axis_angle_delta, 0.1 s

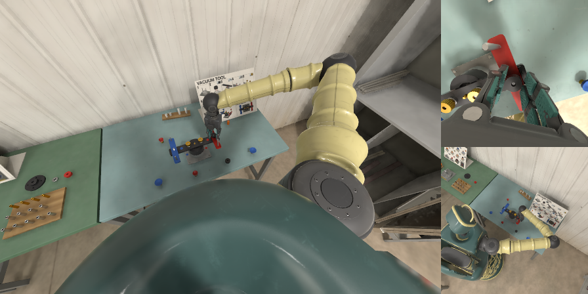R 581 -301 124, 0 0 -100, -75 -66 0, 36. Base. Head -33 57. Camera 110 -44 803, 46 -30 -84, -54 -84 0

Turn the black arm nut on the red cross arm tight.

position: 0.0 0.3 0.1; rotation: 0.00 0.00 1.00 17.7
base: 0.0 0.0 0.0
head: 0.1 0.0
